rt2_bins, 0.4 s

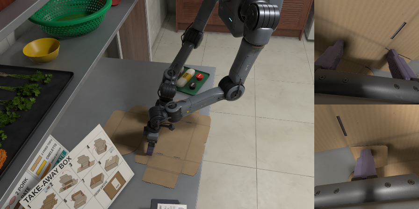R 434 113 27, 19 -9 -98, 46 89 0, 0. L 519 277 17, 20 -4 -98, 19 98 0, 94. Base. Camera 577 1242 1155, -8 -74 -67, -99 15 -5

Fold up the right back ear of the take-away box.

0 127 118 160 128 130 130 99 128 128 128 128 128 128 0 128 128 128
